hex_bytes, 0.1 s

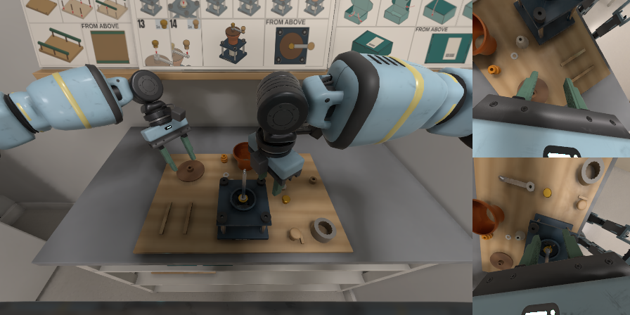R 80 330 239, 7 100 4, 51 0 -86, 44. L -156 361 337, 31 90 -31, -71 0 -71, 52. Base. Head 0 46. Camera 1351, 0 72 70, 100 0 0

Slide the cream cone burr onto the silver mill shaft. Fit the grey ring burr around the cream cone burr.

8A78E88947E28A18005968887138D3800800800878800800800800800
